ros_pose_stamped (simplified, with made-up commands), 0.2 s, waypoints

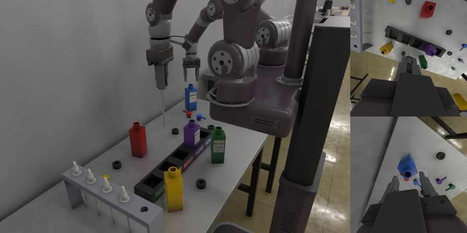R 537 -405 195, 0 1 -100, -76 -65 0, 56. L 323 155 387, 0 1 -100, 18 -98 -1, 14. Base. Camera -178 809 688, 50 -73 -46, -83 -55 -3
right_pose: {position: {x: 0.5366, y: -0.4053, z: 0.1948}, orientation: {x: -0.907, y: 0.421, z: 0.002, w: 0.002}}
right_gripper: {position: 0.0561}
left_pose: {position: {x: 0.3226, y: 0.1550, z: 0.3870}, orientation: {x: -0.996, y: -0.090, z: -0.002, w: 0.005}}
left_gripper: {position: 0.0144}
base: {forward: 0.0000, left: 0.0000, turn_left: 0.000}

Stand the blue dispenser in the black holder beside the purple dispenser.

right_pose: {position: {x: 0.5377, y: -0.4049, z: 0.1921}, orientation: {x: -0.907, y: 0.421, z: 0.000, w: 0.001}}
left_pose: {position: {x: 0.3198, y: 0.0983, z: 0.3833}, orientation: {x: -0.996, y: -0.089, z: -0.001, w: -0.003}}
left_gripper: {position: 0.0000}
base: {forward: -0.0002, left: -0.0001, turn_left: 0.000}
